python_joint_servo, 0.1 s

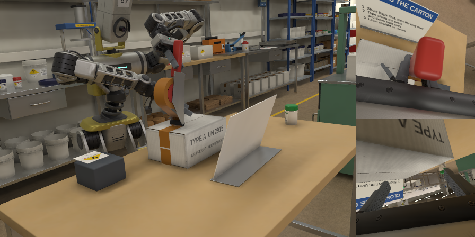R joints 102 19 -112 108 -136 27 64, 453 116 156, 40 72 -57, -87 49 0, 110. L joints 130 19 -105 95 -94 74 98, 528 35 344, 67 0 -74, 26 -93 24, 22. Torso joints 349. Base. Camera 1532 -648 455, -81 54 -24, 57 82 -7
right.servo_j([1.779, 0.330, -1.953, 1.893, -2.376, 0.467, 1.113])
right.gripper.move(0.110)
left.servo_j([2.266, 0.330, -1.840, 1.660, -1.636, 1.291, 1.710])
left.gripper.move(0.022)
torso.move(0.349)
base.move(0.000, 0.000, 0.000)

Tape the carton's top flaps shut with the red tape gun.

right.servo_j([1.759, 0.398, -1.899, 2.078, -2.463, 0.603, 1.192])
left.servo_j([2.272, 0.450, -1.847, 1.775, -1.663, 1.249, 1.743])
left.gripper.move(0.001)
